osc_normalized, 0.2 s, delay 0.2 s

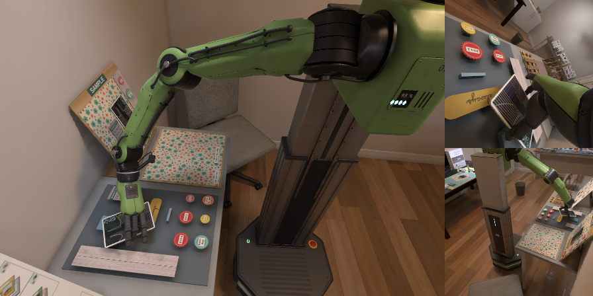R 160 -636 64, 14 -33 -93, 86 51 -5, 96, tips 15 1 124, 27 143 97, 4 112 127, -15 134 108. Base. Camera 540 -365 761, -72 1 -69, -3 100 4

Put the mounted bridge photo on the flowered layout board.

[0.005, 0.138, 0.024, 0.015, -0.037, 0.198, -1.00, 0.000, 0.000, 0.000, 0.000, 0.000, 0.000, 0.000, 0.000, 0.000, 0.000, 0.000, 0.000, 0.000, 0.000, 0.000]
